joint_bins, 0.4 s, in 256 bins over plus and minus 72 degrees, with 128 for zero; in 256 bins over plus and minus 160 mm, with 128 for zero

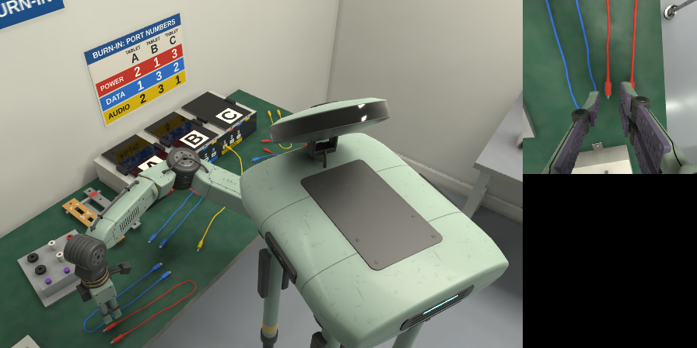R joints -39 108 -87 90 107 -92 29, 264 541 86, 0 1 -100, -98 -20 0, 26. Torso joints 594. Base. Camera -450 467 1125, 66 -34 -67, -45 -89 1

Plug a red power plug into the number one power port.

128 128 128 128 128 129 127 55 128 128 128 128
